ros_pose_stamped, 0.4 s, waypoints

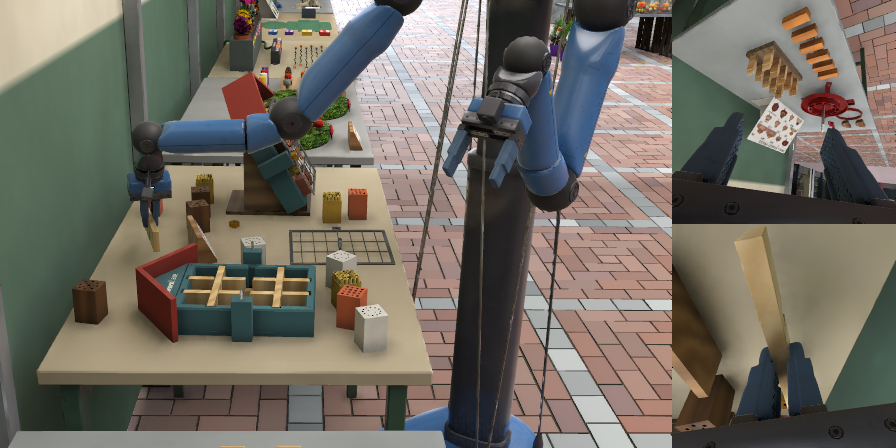R 344 -714 86, -17 -19 -97, 74 -68 1, 13. L 555 132 406, 69 -12 -71, 17 99 0, 72. Base. Camera 1761 509 797, -83 -43 -36, -46 89 2
right_pose: {position: {x: 0.3439, y: -0.7145, z: 0.0857}, orientation: {x: 0.908, y: 0.398, z: -0.118, w: 0.054}}
right_gripper: {position: 0.0130}
left_pose: {position: {x: 0.5549, y: 0.1318, z: 0.4057}, orientation: {x: 0.079, y: 0.921, z: -0.032, w: 0.379}}
left_gripper: {position: 0.0721}
base: {forward: 0.0000, left: 0.0000, turn_left: 0.000}

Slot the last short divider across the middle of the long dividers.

right_pose: {position: {x: 0.3533, y: -0.6898, z: 0.1700}, orientation: {x: 0.867, y: 0.481, z: -0.113, w: 0.064}}
right_gripper: {position: 0.0000}
left_pose: {position: {x: 0.5546, y: 0.1324, z: 0.4057}, orientation: {x: 0.078, y: 0.921, z: -0.032, w: 0.379}}
base: {forward: -0.0002, left: 0.0001, turn_left: 0.000}
